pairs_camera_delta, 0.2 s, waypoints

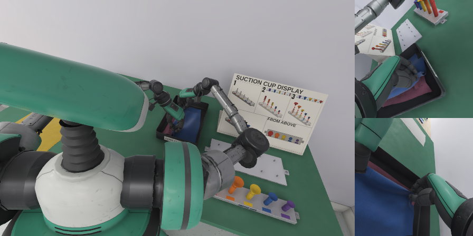R 36 -62 944, -7 63 77, -90 -38 23, 0, tips 17 41 125, 21 58 125, 3 48 127, -13 48 121, -28 49 109. L -16 51 807, -12 73 67, -95 -27 13, 0, tips 17 -47 122, 21 -62 124, 4 -51 126, -12 -53 121, -28 -55 109. Base. Camera 619, 11 -74 -67

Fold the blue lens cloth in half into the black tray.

R: position x=-1 y=-1 z=+0 rotation rx=+0.1 ry=+0.0 rz=+0.0 grip=+1 thumb thumb_x=+0 thumb_y=+8 thumb_z=-3 index index_x=+0 index_y=-2 index_z=-1 middle middle_x=+1 middle_y=-4 middle_z=-2 ring ring_x=+0 ring_y=-1 ring_z=+1 little little_x=+0 little_y=+0 little_z=+0 | L: position x=-1 y=-1 z=+0 thumb thumb_x=+0 thumb_y=-6 thumb_z=-3 index index_x=+0 index_y=+2 index_z=-1 middle middle_x=+0 middle_y=+4 middle_z=-2 ring ring_x=+0 ring_y=+0 ring_z=+0 | base forward=+0 left=+0 turn_left=+0.0
